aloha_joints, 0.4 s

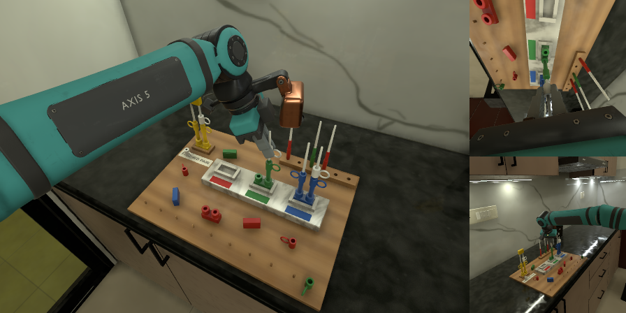R joints 21 8 90 -24 74 72, 699 -339 174, 0 -41 -91, 100 3 -1, 14. Camera 286 -381 587, 66 19 -72, 22 -97 -6
[0.369, 0.146, 1.562, -0.411, 1.291, 1.253, 0.12]

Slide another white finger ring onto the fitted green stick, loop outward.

[0.369, 0.147, 1.587, -0.413, 1.266, 1.263, 0.00]
